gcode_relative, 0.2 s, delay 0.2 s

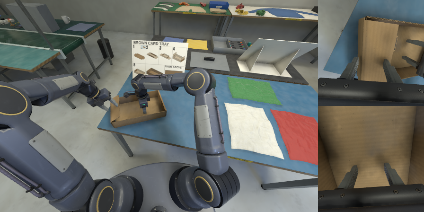R 521 33 15, 0 0 -100, 99 14 0, 60. L 495 220 92, 5 -34 -94, 13 -93 34, 56. Base. Camera 47 -9 625, 62 -8 -78, -13 -99 0

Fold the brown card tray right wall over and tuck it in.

T1 G91 G1 X0.0 Y0.0 Z0.0 A0.0 B0.0 C0.0 S60.6
T2 G91 G1 X0.4 Y-2.2 Z-6.8 A0.4 B0.2 C-0.1 S55.5
